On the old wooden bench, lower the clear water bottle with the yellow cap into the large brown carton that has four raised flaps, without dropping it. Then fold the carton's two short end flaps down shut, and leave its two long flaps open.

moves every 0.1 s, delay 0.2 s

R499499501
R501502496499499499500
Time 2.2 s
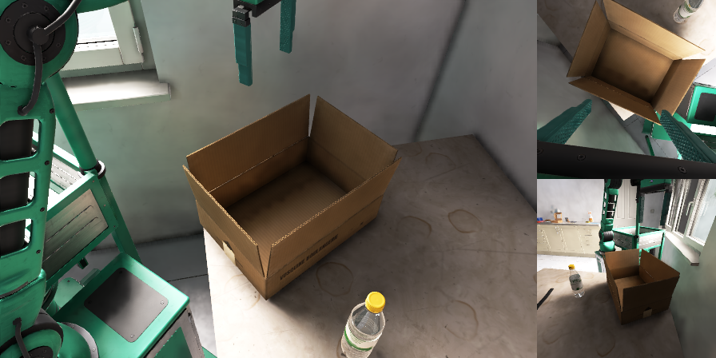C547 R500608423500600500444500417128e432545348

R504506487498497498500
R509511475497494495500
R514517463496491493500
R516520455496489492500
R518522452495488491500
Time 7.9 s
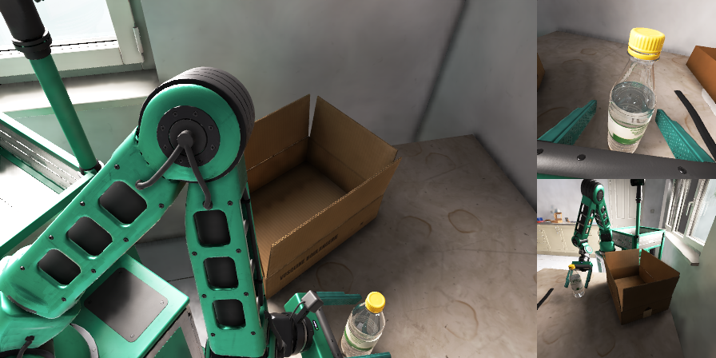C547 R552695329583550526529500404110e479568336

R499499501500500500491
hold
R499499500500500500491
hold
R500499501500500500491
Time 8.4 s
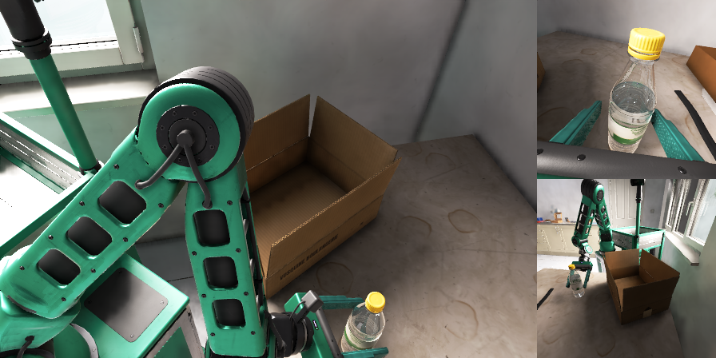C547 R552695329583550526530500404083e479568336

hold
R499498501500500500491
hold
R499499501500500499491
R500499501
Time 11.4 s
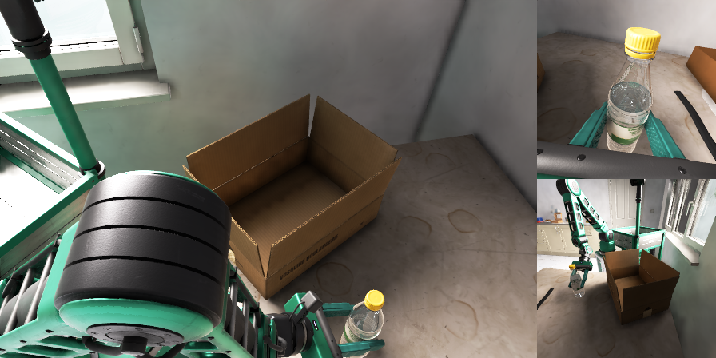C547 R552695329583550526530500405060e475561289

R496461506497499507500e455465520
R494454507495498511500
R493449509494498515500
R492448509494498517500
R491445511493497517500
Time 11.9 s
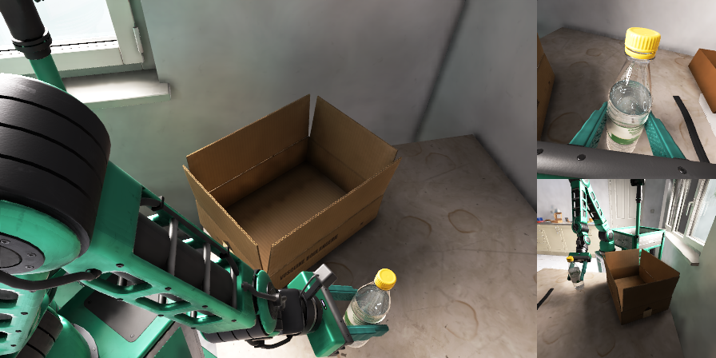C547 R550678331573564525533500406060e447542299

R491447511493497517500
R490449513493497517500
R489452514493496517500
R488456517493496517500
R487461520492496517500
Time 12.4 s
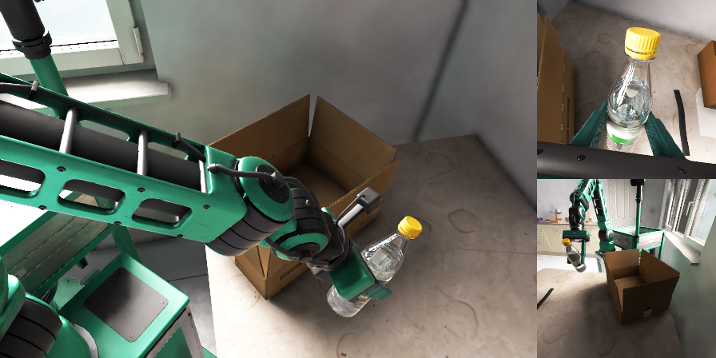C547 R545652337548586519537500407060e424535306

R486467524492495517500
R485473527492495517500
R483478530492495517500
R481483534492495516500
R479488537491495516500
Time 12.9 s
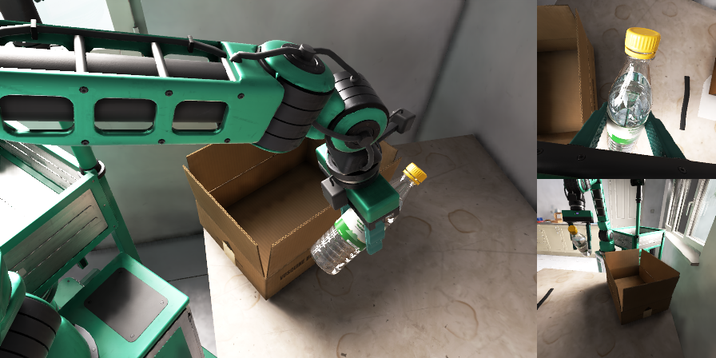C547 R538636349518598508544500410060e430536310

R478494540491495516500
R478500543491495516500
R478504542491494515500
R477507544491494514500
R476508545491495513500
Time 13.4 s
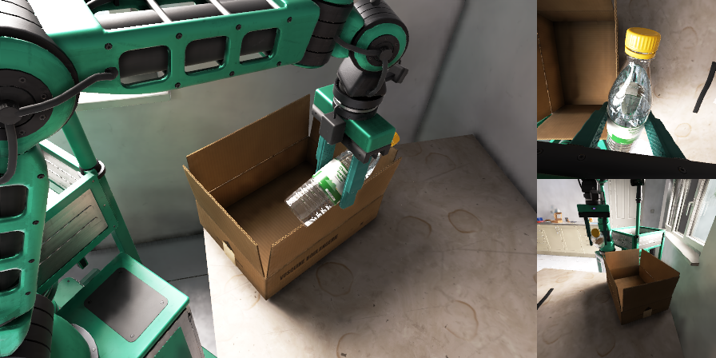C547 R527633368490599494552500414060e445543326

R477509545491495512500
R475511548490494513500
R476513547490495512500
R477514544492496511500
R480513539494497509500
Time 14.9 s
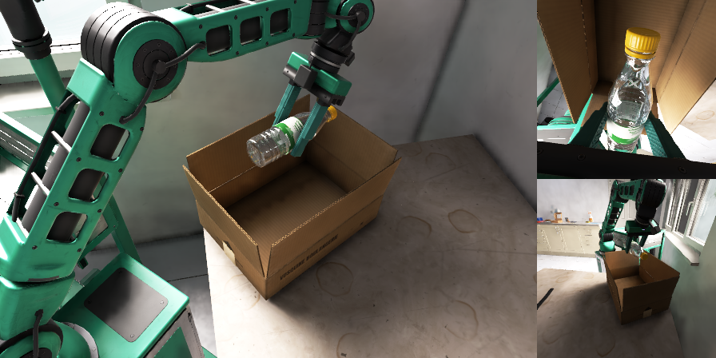C547 R509643404461587469562500422060e454567370

hold
hold
R499508500
R499520501
R500535501
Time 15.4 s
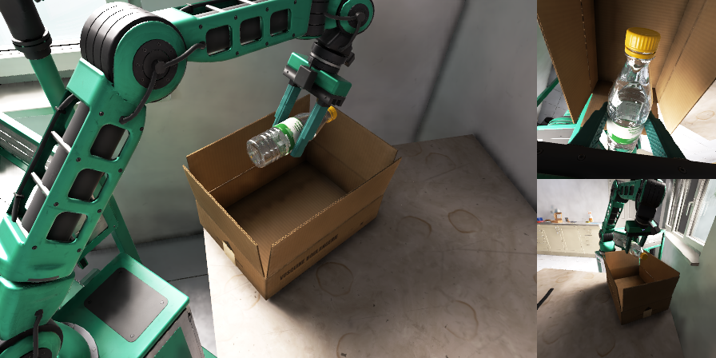C547 R509645404461587469562500422060e454567370

R499544501
R499549501
R499552501
R499551501
R499552501
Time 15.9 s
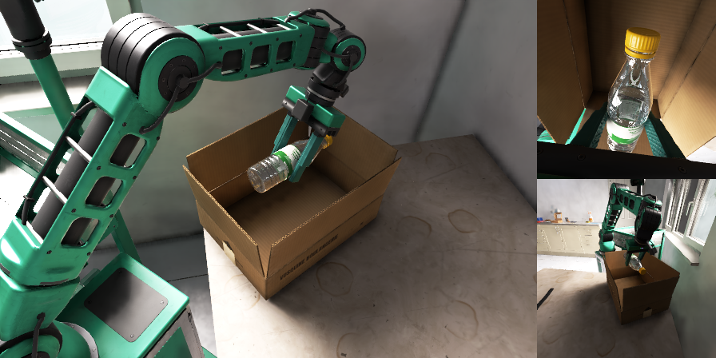C547 R509668404461586469562500422060e462573370

R499550501
R499552501
R498550501
R499547501501500499500
R500538501
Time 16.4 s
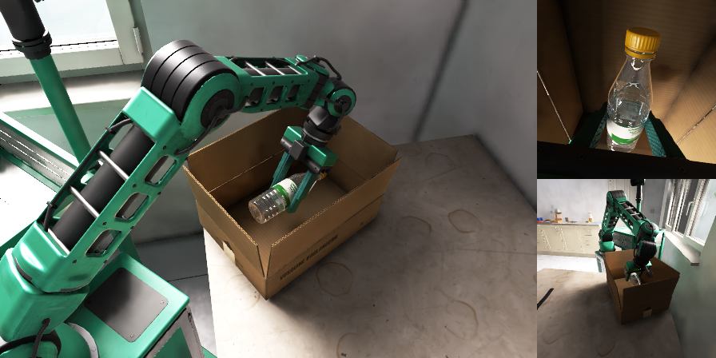C547 R509696404461586468562500422060e473583370

R499529500
R499520500
R499514501
R499507501
hold
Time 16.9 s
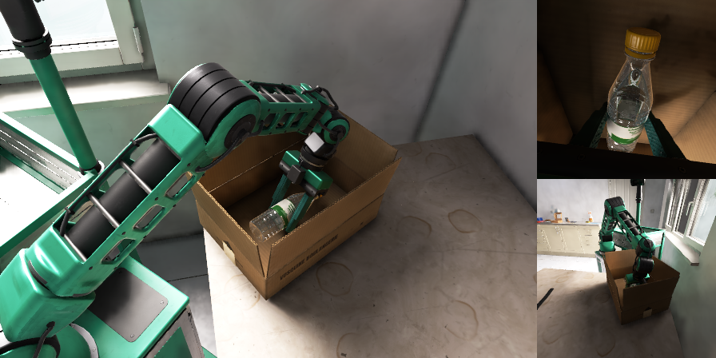C547 R509711404461587469562500422061e479590370

hold
R499504501500500500540
R499504501500500500540
R499504500500500500540
R499504500500500500540
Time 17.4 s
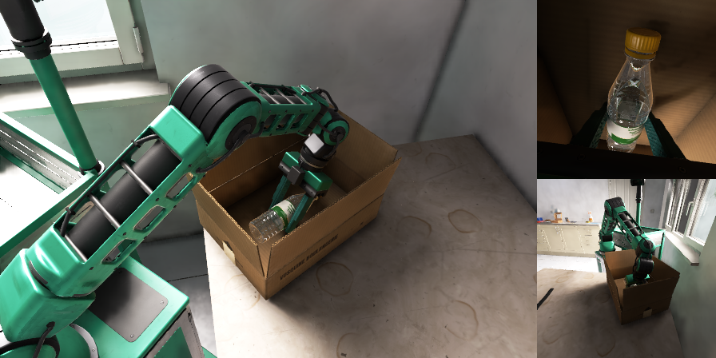C547 R509711404461587469562500422060e479590370

R500501500500500500538
hold
hold
hold
hold
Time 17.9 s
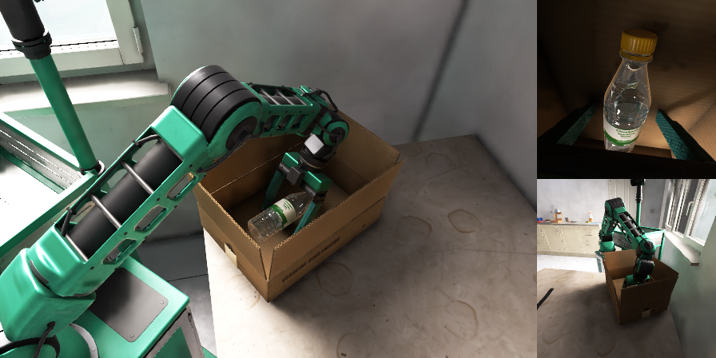C547 R509712404461587469562500422127e479591370

hold
R500495499501500499500
R499484499502500498500
R497469498503500496500e500479480
R492457495504500495500e495466471
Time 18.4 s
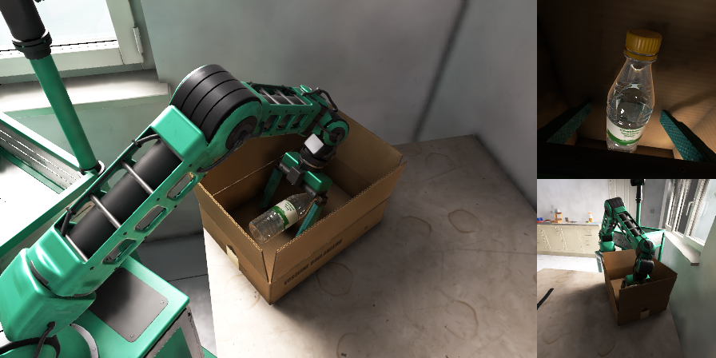C547 R509709404462588470562500422127e478588368

R487450490506500493500
R481449486507500492500
R477453483507500491500
R475453481507500491500
R474452480507500491500
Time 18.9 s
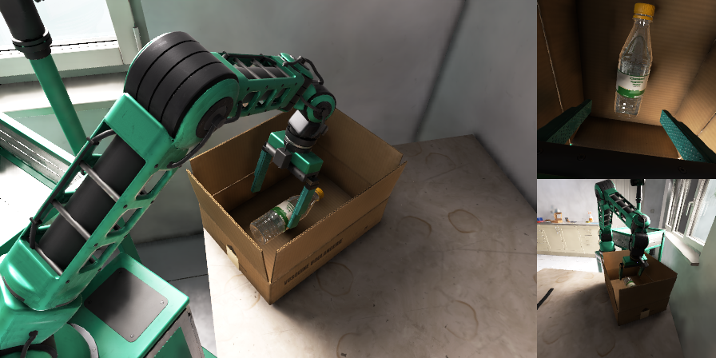C547 R502686399474594480562500422127e469564348

R475454481507500492500
R474452481507500492500
R474452480508500491500
R473456480507500492500
R472463478506500494500
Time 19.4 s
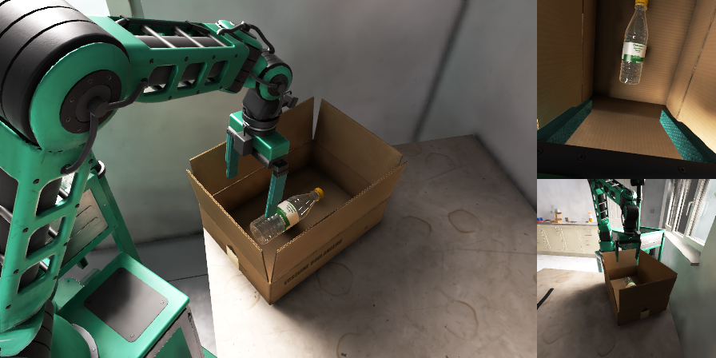C547 R489661388491599493562500422127e443541323

R469471476504500495500
R466484474503500497500
R466497475
R473513479501500500500
R485525489
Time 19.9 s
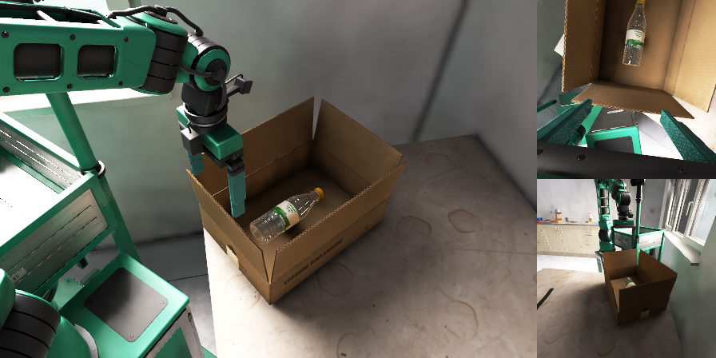C547 R473650375501600500562500422127e403533315

R497531499
R509528508
R520517517
R529508525
R534504530
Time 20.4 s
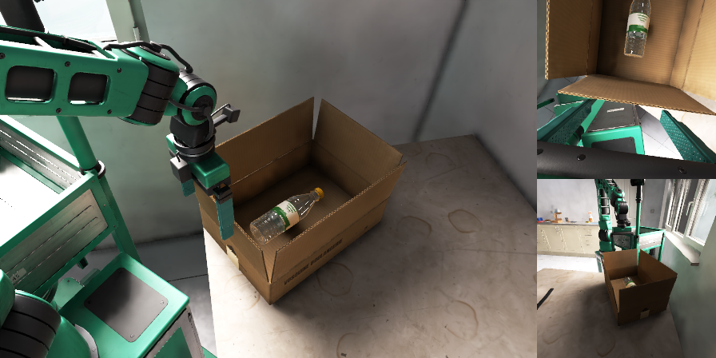C547 R473663376500600500562500422127e415534314

R537509532
R534515530
R533524528
R528532524
R523537519
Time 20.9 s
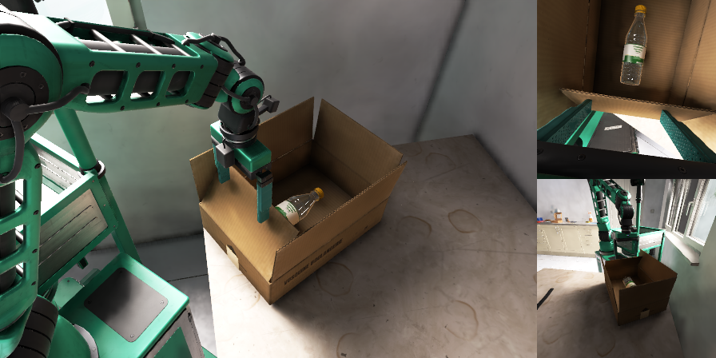C547 R491669390499600500562500422127e445542321

R517537514
R510534509
R505528506
R502520503
hold
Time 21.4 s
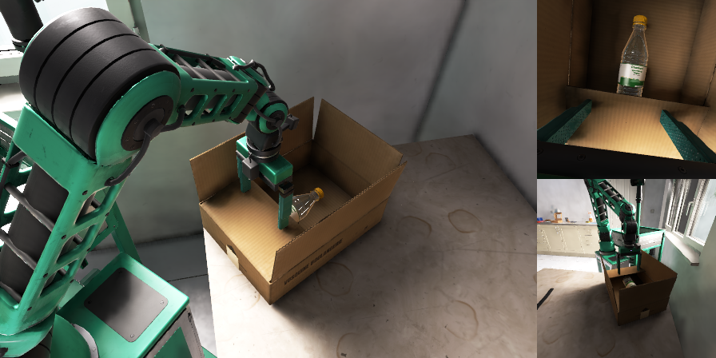C547 R499688397500600500563500422127e462552330

R500502501
hold
hold
R501491502
R505480504501500499500
R514470511501500498500
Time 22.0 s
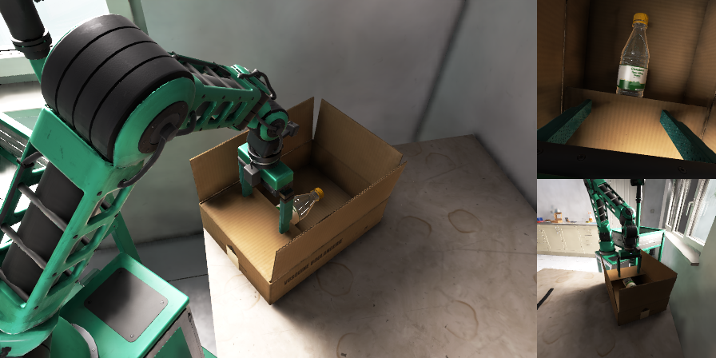C547 R500689397500600500562500422127e463553330

R524468518502500498500
R532470526502500497500
R537472528502500497500
R538473530502500497500
R540472529502501497500
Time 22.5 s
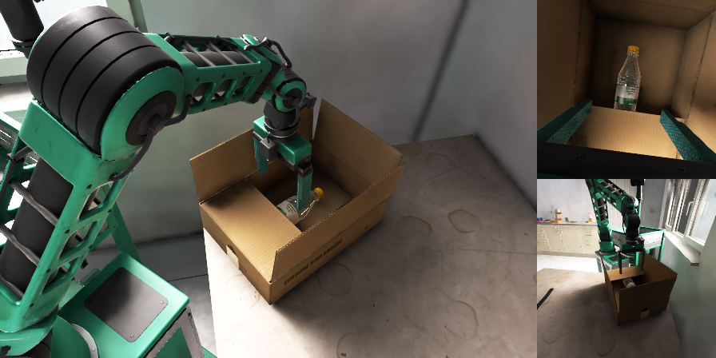C547 R513674406504600503563500422127e461553333

R540472531502500496500
R541473530502500496500
R540473530503500496500
R540473529503500497500
R540474531502500497500
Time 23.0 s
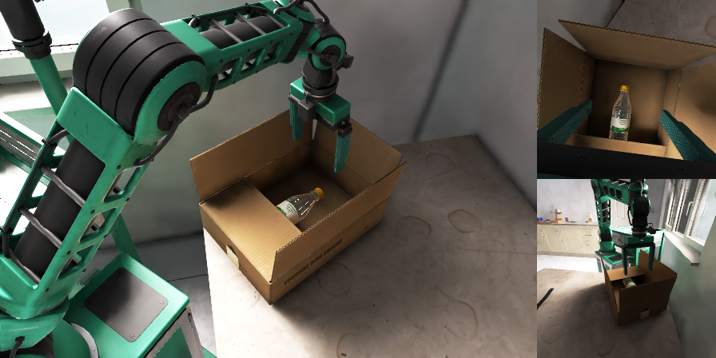C547 R534660421509599507562500422127e465560346

R542477532502500497500
R542483532502501497500
R543489533502501497500
R536499531
R529509525
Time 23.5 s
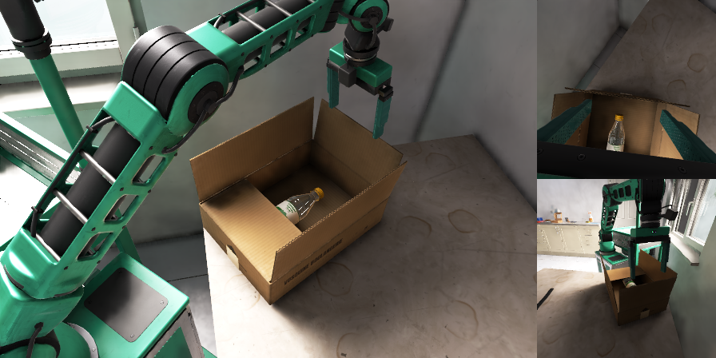C547 R556649437513599511562501421127e469578368

R518523514500500499500
R508533507
R496530497
R486524489
R475510480500500500500
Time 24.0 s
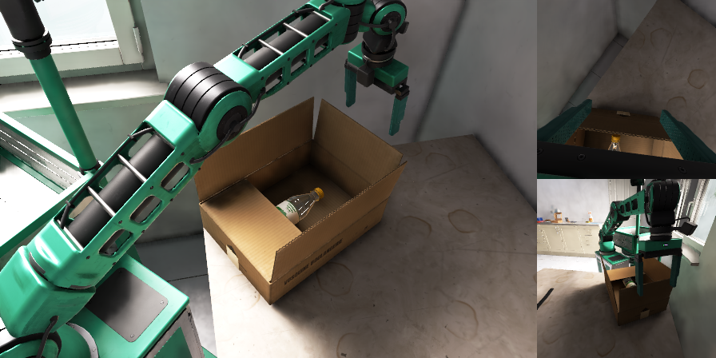C547 R564660443513599511562500422127e475592375

R466504474
R461502471499500501500
R461508470498500502500
R463516472498500503500
R467524474498500503500
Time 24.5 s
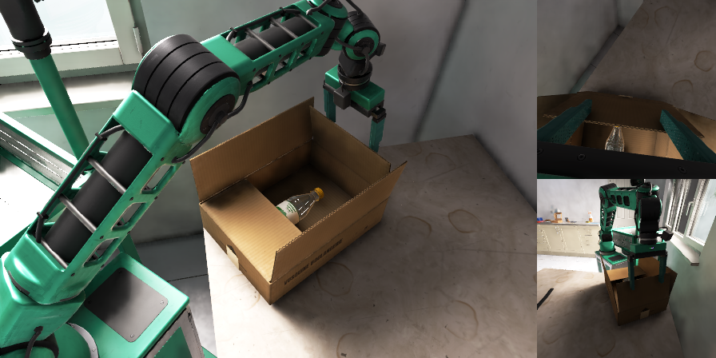C547 R548665430513599510562500422127e471570356

R472531478498500503500
R476535482498500503500
R483536488498500503500
R489533493
R494528496499500502500
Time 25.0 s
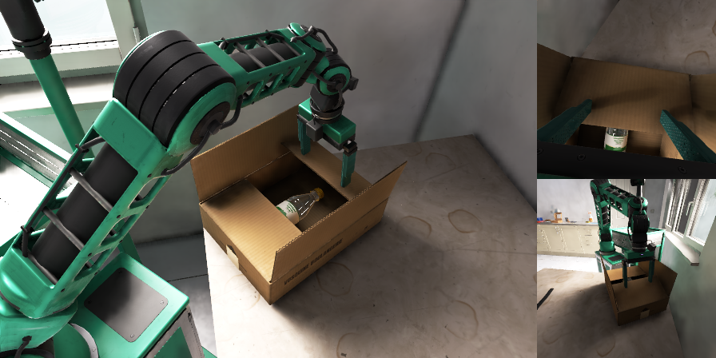C547 R535680420509599507562500421127e472566346

R497520497499500501500
R498511499
R498504500
hold
hold
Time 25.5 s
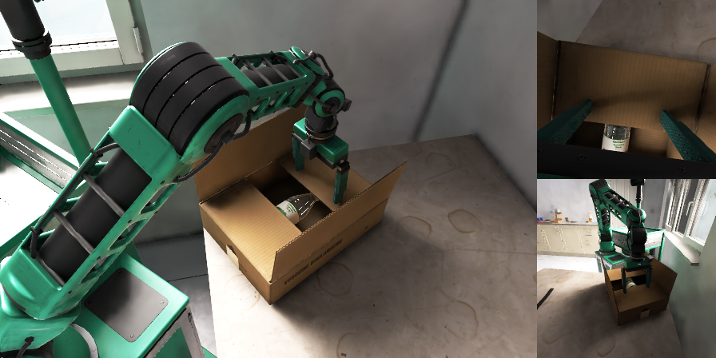C547 R533690418507600506562500422127e475569346

R499491500
R499480500
R499464500
R498454500
R496448499
R495448498
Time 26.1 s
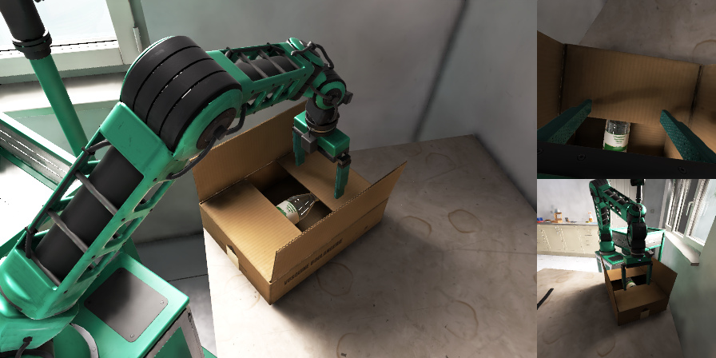C547 R533679418507600506562500421127e470564345

R493446496
R493448496
R492448495
R492453495
R493463495
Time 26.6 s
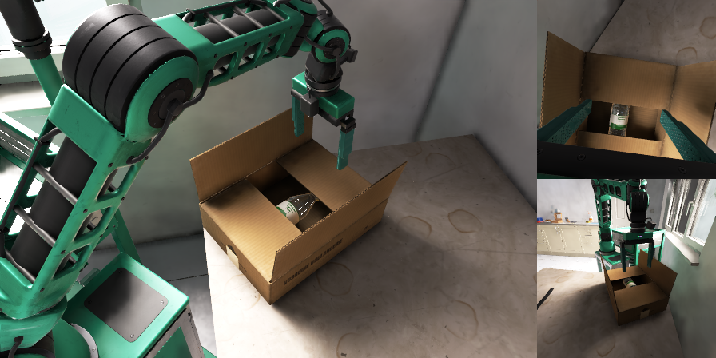C547 R530652416507600506562500421127e459554342

R494473497
R496486499
hold
hold
hold
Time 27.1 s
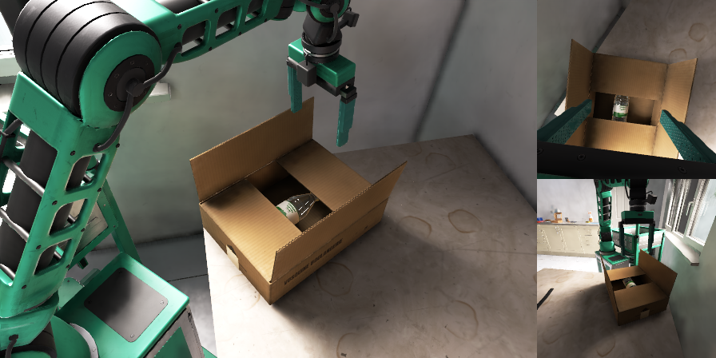C547 R528638414507600506562500422127e453551342

hold
hold
hold
hold
hold
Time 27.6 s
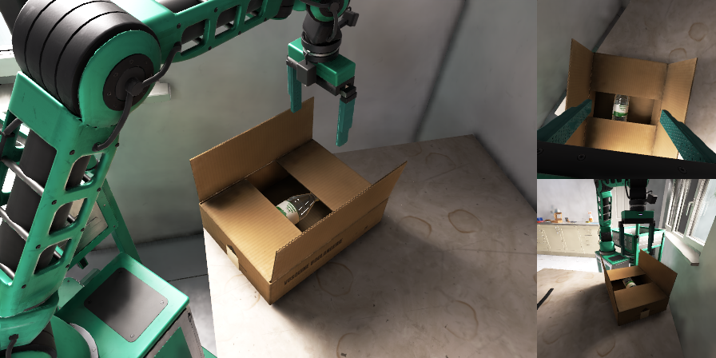C547 R528638414507600506562500421127e453551342

hold
hold
hold
hold
hold
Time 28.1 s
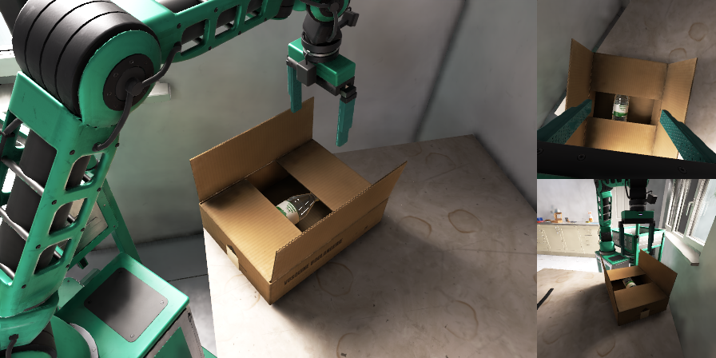C547 R528638414507600506562500421127e453551342

hold
hold
hold
hold
hold
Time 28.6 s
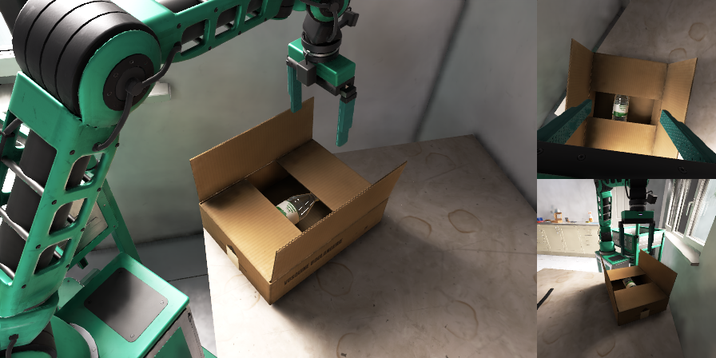C547 R528638414507600506562500421127e453551342

done
